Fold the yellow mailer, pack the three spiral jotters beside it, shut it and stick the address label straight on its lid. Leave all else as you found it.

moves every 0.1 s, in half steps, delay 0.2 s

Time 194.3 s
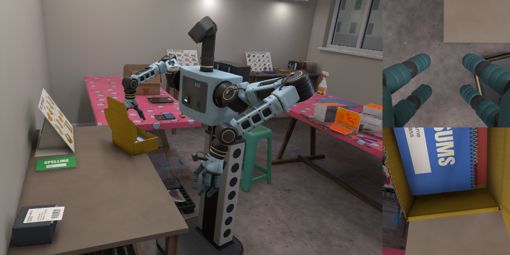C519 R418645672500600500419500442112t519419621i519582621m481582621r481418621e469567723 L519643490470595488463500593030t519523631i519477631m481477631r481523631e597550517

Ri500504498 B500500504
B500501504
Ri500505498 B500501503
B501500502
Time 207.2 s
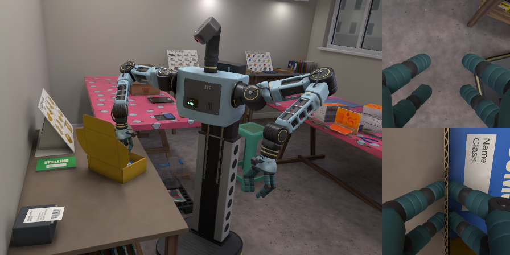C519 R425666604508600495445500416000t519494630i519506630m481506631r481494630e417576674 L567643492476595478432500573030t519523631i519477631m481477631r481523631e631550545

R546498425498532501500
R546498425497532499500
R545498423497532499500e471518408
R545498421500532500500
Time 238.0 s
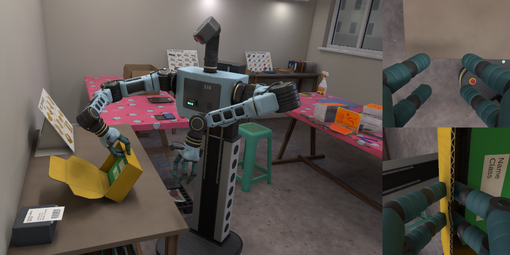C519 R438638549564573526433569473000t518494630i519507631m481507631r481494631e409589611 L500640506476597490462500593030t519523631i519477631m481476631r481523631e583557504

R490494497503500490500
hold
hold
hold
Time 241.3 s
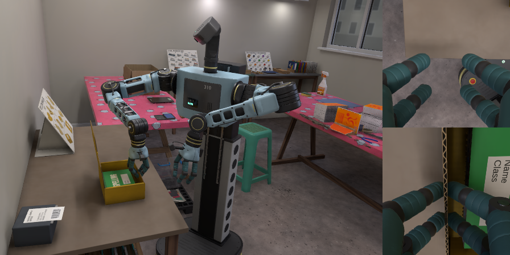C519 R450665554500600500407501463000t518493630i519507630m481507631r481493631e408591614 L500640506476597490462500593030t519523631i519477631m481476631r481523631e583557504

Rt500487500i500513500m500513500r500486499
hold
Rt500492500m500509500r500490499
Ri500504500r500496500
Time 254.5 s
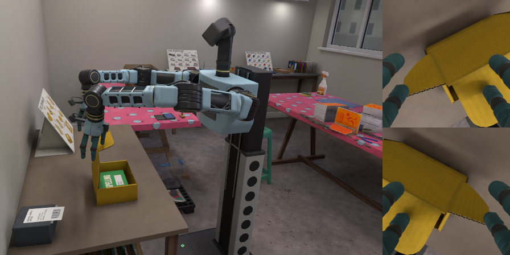C519 R397619558504596472428522565082t519451631i519549631m481549631r481451631e442573634 L416619510484596523506478597082t518549631i519451631m481451631r481549631e502561493

R505522502r500501501 L508522503e498504501
R505518502500504500500t500501500i500499500m500499500r500503501 L505518502500498500500t500499500m500501500r500498500
R503514503499508498500 L504514500502492499500i500501500
R507512506500518496500t500503500i500495500m500495500r500507501 L508512499503482497500t500497500i500503500m500504500r500494501
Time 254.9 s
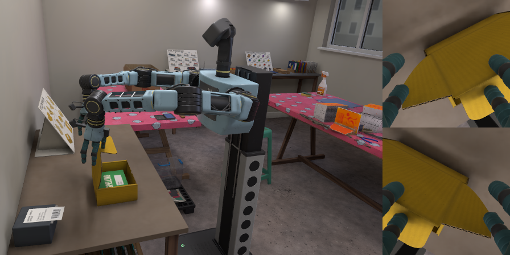C519 R397624559504596472428523565082t519451631i519549631m481549631r481449630e442574634 L417624511484596524506477597082t518549631i519451631m481451631r481550630e502563492

R510510509502528493500t500507500i500488500m500488500r500514501 L513510499502472495500t500492500i500511500m500512500r500486501
R515508511503538490500t500514500i500478499m500478499r500525500 L518508502504462494500t500485500i500522499m500523499r500475500
R516508513503544490500t500523498i500467495m500467495r500538496 L520508503505456492500t500476498i500535495m500535495r500461496
R518506513500546489500t500516498i500478497m500477497r500529497 L522506502508454493500t500483498i500524496m500525496r500470496
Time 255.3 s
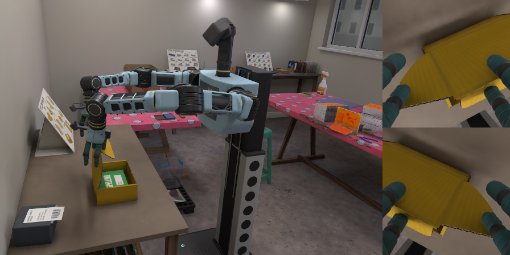C519 R398625560504595471434525571075t519454631i519545631m481545631r481450630e442575637 L418625511483595525498474597076t518546631i519454631m481454631r481550630e503562491

R521504511498546488500t500493500i500512501m500507500r500496500 L524506506510454492500t500507500i500488500m500492500r500504500
R524502506494544485500t500489501i500518503m500511501r500487501 L523502509512454493500t500512501i500481502m500487500r500514501
R524502506494544483500m500514500r500481501 L521502511516456492500m500484500r500520502
R521504505491542482500t500501500i500504500m500504500r500492500 L519504510519458493500t500501500i500495500m500493500r500511501
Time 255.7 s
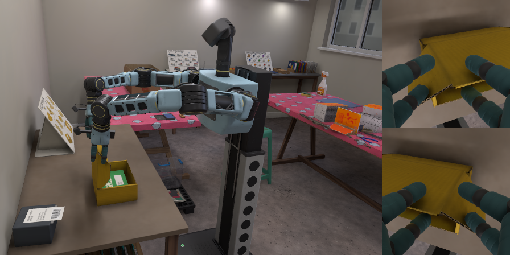C519 R400626562503595470456528585033t519472630i519521629m481529630r481476630e442575642 L421627511481595524473471592032t518528630i519480629m481472630r481524629e507560487

R518506502489538483500 L514506510519462495500r500507500
R517506500487534482500t500505500i500495499m500500501r500504500 L512508510522464496500t500497500i500505500m500505501r500496500
R515506499487532482500t500504500i500496500r500505500 L511508511523468498500t500488498i500519497m500521498r500480497
R514506497485528482500t500505500i500495500r500505500 L508508510525472497500t500481497i500529493m500532494r500468493
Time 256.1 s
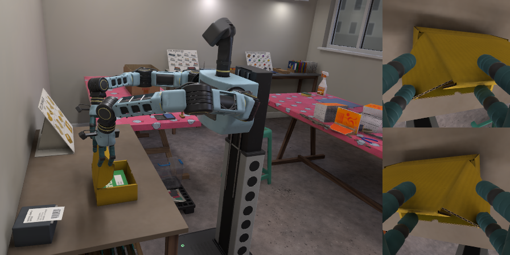C519 R404627562504593464480536591056t519464631i519536631m481541631r481461631e442577647 L424627513478593529451464579059t518538631i519463631m481458631r481539631e510559484

R512508498483524483500t500505500i500495500r500505500 L505508509525476499500t500474493i500539485m500543486r500457485
R511508496480520482500t500505500i500495500m500501499r500505500 L505506509525480499500t500487497i500521493m500527492r500474492
R507506497480516482500t500504500i500495500r500505500 L505506509526482501500t500508503i500484505m500491503r500514505
R507506497484512485500t500503500r500505500 L504502509522486502500t500514505m500483506r500527510
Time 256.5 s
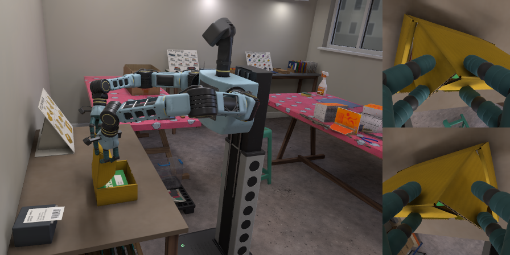C519 R406628562507589455500545589046t519469631i519532631m481542632r481466631e443579651 L425628514474589538438455564017t518521628i519488626m481480628r481515627e513561480

Rr500504501 L501502508t500514504m500481505r500527509
Rt500503499i500495499m500493500r500504500 Lm500486503r500521504
Rt500505499i500492498m500489500r500507499 Lt501500500m500491501r500515502
Rt500506498i500492498m500488500 Lt500497499r500512501
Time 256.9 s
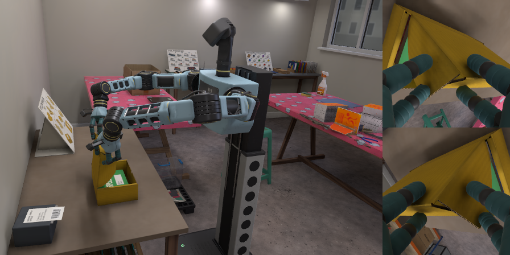C519 R407628561511584446510553584038t519472631i519527631m481543630r481471631e444582654 L426628515470583546434447553037t518530632i519476630m481472631r481522630e516564478

Rt500506499i500494499r500507499 Lm500499500
R503500501t500507499i500496500m500491500 Lm500502499
Ri500497500r500505499 Lt500499500m500504499r500502500
Rt500507499m500492499r500505499 Lt500494499i500509498m500508498r500492499
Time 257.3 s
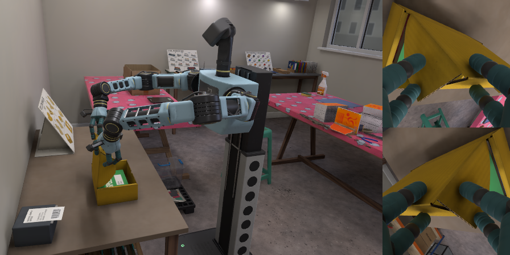C519 R407628561511583446511553584029t519474630i519520629m481538631r481475630e444583655 L426629515470583547434446552041t519529631i519472631m481463632r481535632e516564477

Ri500496499r500505499 Lr500490499
Lt500494499m500508499r500489499
Rt499507499m500493499r500504499 Lt500495499i500506499m500509499r500489498
Ri500496499r500504499 Lt500495499i500504500m500509499r500490498
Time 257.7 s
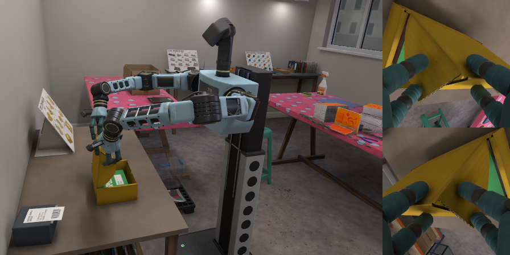C519 R407628561511583446511553584027t519476631i519519630m481534631r481478630e444583655 L426629516469583547434446552033t518526631i519477630m481466631r481534631e516564478

Ri500498500m500495500r500502500 Lt500495499i500504500r500491499
Rt500504499i500500501m500497500r500500501 Lt500495499i500503500m500508499r500492499
Ri500501501m500499501r500499501 Lt500495499i500503500
Rt500503500i500502501r500498501 Li500501500m500506499r500495499
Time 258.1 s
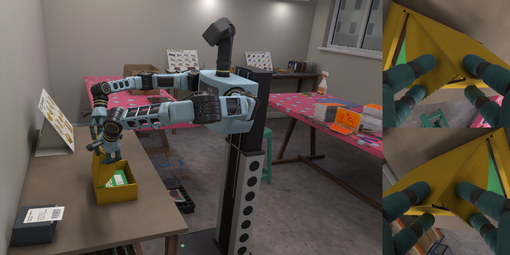C519 R407628561511583446511553584025t519477631i519518630m481533630r481480629e444583655 L426629516469583547434446552024t519523630i519483629m481470631r481527630e516564478

Rm500500501r500497501 Lt500497500i500499501m500504499r500497500
Rt500502500i500502500 Lt500498500i500498501m500503499r500498500
R503502501499502503500i500502500m500501500r500496501 L503502501498500501500i500497501r500499500
R514506508494502513500 L513508506494500511500t500499500i500496501m500502500e514488492
R527512515490502525500 L527514515488498524500t500502500i500493501r500500501
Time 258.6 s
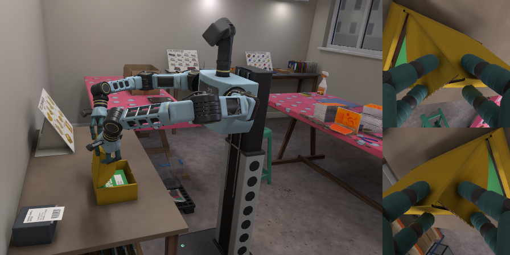C519 R407628561511583446511553584027t519476631i519519631m481535631r481479630e444583655 L426628516469583547434446552021t519522630i519484630m481471631r481525630e516564478

R540518521488500535500i500501500 L539520519485498534500t500505500i500491501r500501501
R547524523485500538500e527502575 L545524523485500538500i500492501r500501501
R546526521483500541500 L545526522483500541500t500504501r500501501e547486478
R546530519481500539500 L542530520483500541500r500501501e537482486
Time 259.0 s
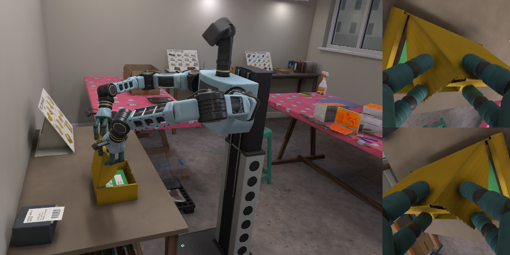C519 R410630563501582442505558582028t519476631i519521631m481536631r481476631e446583662 L429630517460581542440442555029t519524631i519479631m481472631r481526630e521561475

R545532517483498539500t499502500 L542532520483500539500m500501501e530490489
R545534513482498537500e538554550 L542532525486502537500e533528479
R543534511484498536500e553598544 L540534526488504537500t499499500m500501501
R539538513483498539500e569622540 L535536523487502539500m500502500
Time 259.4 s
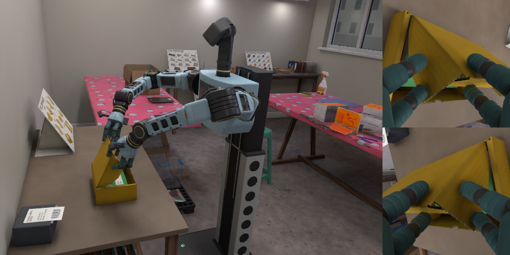C519 R417634566482574435491565576029t519476631i519521631m481536631r481476631e451584674 L436635520442574534454436561038t519528631i519474631m481473631r481527631e529558472

R531536514484500536500e572610532 L529532515486500537500r500501500
R522530513486502531500e562584523 L523526510489498532500
R517526511488502526500e553562514 L517520517494500528500t500499499m500505499e547604495
R516524509491502523500e547552510 L515520516495500526500r500501500e560624505
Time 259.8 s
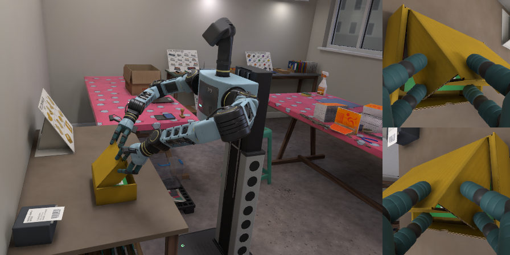C519 R423640568469562428475568569027t519478631i519521631m481538631r481477631e460600681 L441641523428563530469433567038t518527631i519474631m481471632r481526631e537573466

R517524506502500527500t500500499i500501500r500498500e546552502 L515522505483502522500t500503499i500497500m500504499r500503500e568634515
R519522504519500538500t500496500i500505501m500496500r500496501e543562488 L517522500464504518500e563630530
R521522505534500545500t500491500i500509501m500495500r500492501e541568474 L517522500449508513500t500506500i500494500m500503499r500505500e556630545
R519522506544500541500t500488500i500513500m500497499r500490500e535568463 L518524502446508505500i500496500e537612548
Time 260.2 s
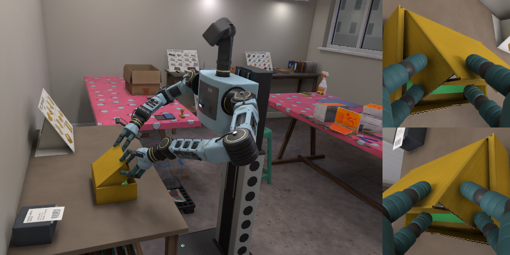C519 R426644569460554426465566566027t519478631i519522631m481538631r481477631e469610683 L444644526420554527479433571038t518527631i519473631m481468632r481527631e546592466

R519522504548498531500t499490500i500509500m500498500e526560456 L517524504448508494500t500505501i500494500m500499499r500506500e521594550
R518520502551496517500t499486500i500510500m500505500r500486500e504544449 L516522509454504481500t500504501m500498500r500504500e488564541
R518518502552496506500t499489500i500506500m500504500e483526444 L515520511458500469500t500507501i500494500m500494500r500506500e459542533
R517518504550498492500t499487499i500507500m500506500r500486500 L519518510465494458500m500494500
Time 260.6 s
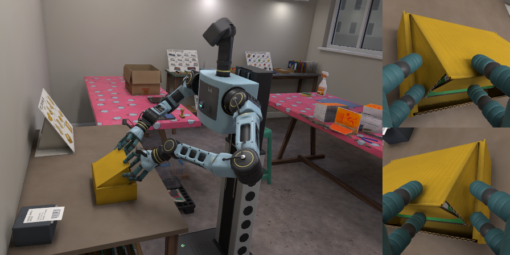C519 R429648571448558437452541578048t519468631i519532631m481534631r481469631e475620679 L446648526419557516486455588048t518532631i519468631m481469631r481532631e553610473

R518518508545502478500t499490499r500490500 L521518505473490451500t500508500i500494500m500492500r500506500
R519522510542506471500m500503500r500492499 L523520504482486447500t500507499r500506500
R520524507537510469500t500497500i500502500r500501500 L523524504489486449500t500506499i500496500
R519526506535510469500t500501500r500505500 L519526506493488453500r500502500
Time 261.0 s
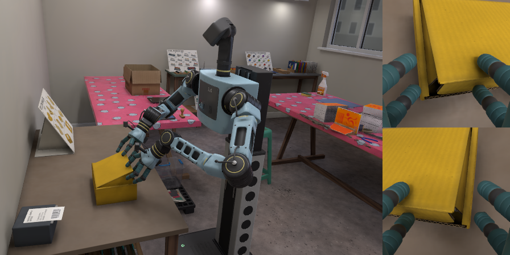C519 R431651571450574455452519585068t518455630i519539631m481539631r481455631e471624670 L449651527433574501477478595060t519539632i519463631m481463631r481538631e545616478

R517528504532508473500t500503501 L517528504497492458500t500499500
R512530504527506477500t500504501 L512532504497494465500t500497500m500499500
R510530503521504481500t500505501r500502500 L508530503498494471500t500496500
R507522502513504489500t500505500 L506522504497496482500
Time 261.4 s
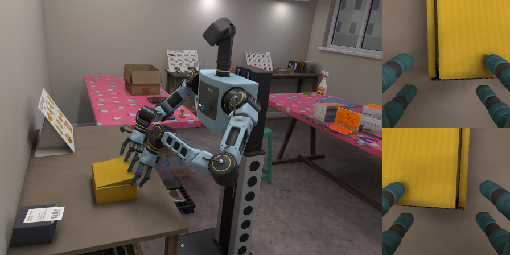C519 R434656573463589475459509591072t518453630i519541631m481540631r481457631e467625660 L453656527456589493467491594069t519545631i519459631m481460631r481541631e535617482

R503512501507502495500t500505500
Rt500504500
Rt500504500 Lt500499501
hold
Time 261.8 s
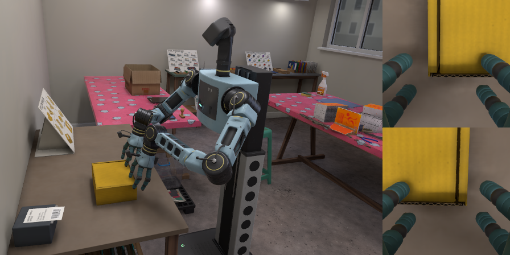C519 R436660573470594484461504592067t518457631i519541631m481541631r481458631e467626655 L454661528468594491463496593066t519541631i519459631m481459631r481541631e531618485

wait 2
L500500500
L497500499
Rt500502501 L495500498
hold
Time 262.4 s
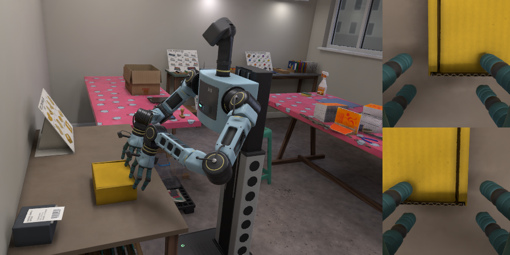C519 R436660573470594484461503592065t518459631i519541631m481541631r481458631e467626655 L454661528468594491463496593066t519541632i519459631m481459631r481541631e531618485

hold
Lt500500499
Rt501501500
hold
R501500502t500504500i500496500m500497500r500505501 L503494501t500499500i500501500m500501500
R500492504t500507499i500489499m500489499r500512500 L511466500t500494500i500508500m500508500r500492500
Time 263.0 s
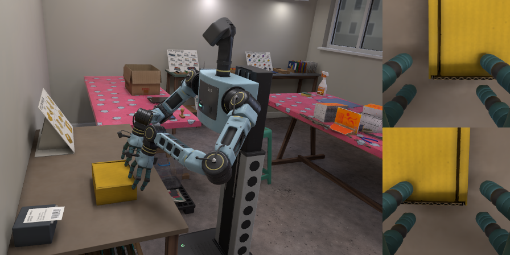C519 R436660573470594484461504592064t519460632i519541631m481541631r481458631e467626655 L453661528468594491463496593066t519541631i519459631m481459631r481541631e530618485

R498480507t499515497i500476496m500476496r500524496 L518438495501498502500t500488499i500518498m500518498r500482498
R497464510499500498500t500525494i500463489m500463489r500537489 L506430472508488510500t500479496i500531493m500531493r500468493
R495452510497500493500t500527492i500462485m500462485r500538485e482484505 L488442445518476519500t500499500i500502500m500501500r500499500
R482452505493498481500t500497502i500508503m500508503r500492503 L466462423528464528500t500503501m500493501r500506501
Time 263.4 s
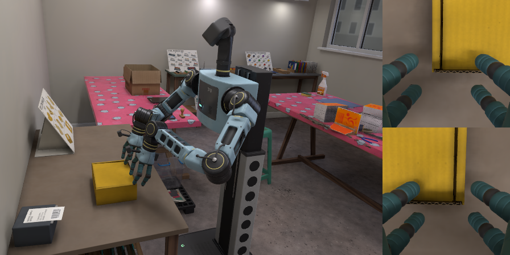C519 R435659574470594484461503592040t519470630i519527630m481527630r481473630e466626655 L455655527467594491463496593048t519533630i519469631m481469631r481532631e530617484

R467458498487498471500t500491505i500517507m500517507r500484507 L455476415533454537500t500505502i500489503m500489503r500510503
R454470492484498463500 L448486413537450541500t500500501r500504501
R446478488481498462500t500499502i500506503m500505503r500495503 L446492414539446545500t500496500i500502500m500503500r500497500
R446484486481498460500t500506498i500491498m500491498r500509498 L443496413539446545500t500494499i500511498m500511498r500489498
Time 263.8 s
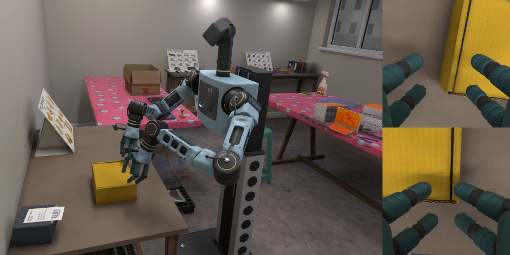C519 R432651574482596479462512591027t519476630i519519630m481520630r481480630e463623655 L449648515453588497446474580045t519531631i519470631m481470631r481530631e538614479

R445488485481498460500t500505499i500496500m500496500r500504500 L444498414539446545500t500496500i500505500m500504500r500495500
R445492485481498460500t500502500i500499500m500499500r500501500 L442504415539446545500t500499500m500502500r500498500
R446494482481498460500t500509498i500489496m500489496r500512496 L441508418539446545500t500492498i500511497m500511497r500489497
R452494482483498466500t500502501i500500501m500500501r500500501 L440512420539446545500t500496501i500502501m500503501r500498501e507550542
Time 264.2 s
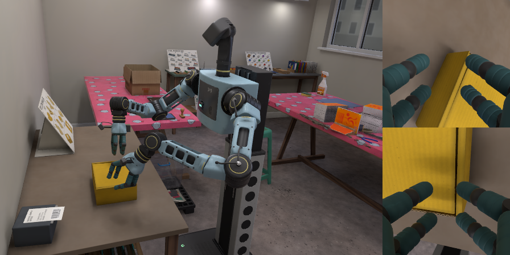C519 R423649572505595469466531589021t519480630i519518630m481518630r481482630e460621651 L438647500433574498436444552034t519526630i519476630m481476630r481524630e546616478

R459496483485498472500t500506498i500489497m500490497r500511497 L439516425539446545500i500503501m500503501r500497501
R472496489488498481500t500497501i500505502m500504502r500495502 L447518435532452539500t500499502m500499502
R483498494493500488500t500498501 L456518446527458532500t500495499i500509498m500508498r500492498
R492498495495500493500 L458510458522466530500t500499500i500501500m500501500r500499500e471562586
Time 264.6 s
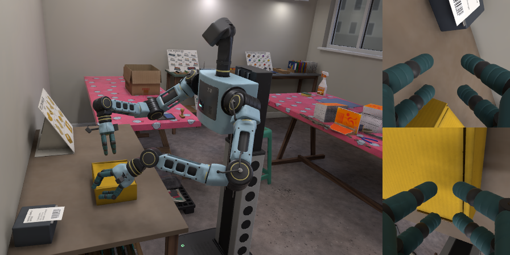C519 R415648568525588460472546585012t519485630i519513629m481513629r481488629e456617643 L427648486418557491443420516026t519522631i519480631m481480631r481520631e548623483

R495498498498500494500 L463516459520470524500t500499500i500499500m500499500r500501500e459568612
L465522458515476518500i500496501e453550597
L468526461511482511500
L471520468
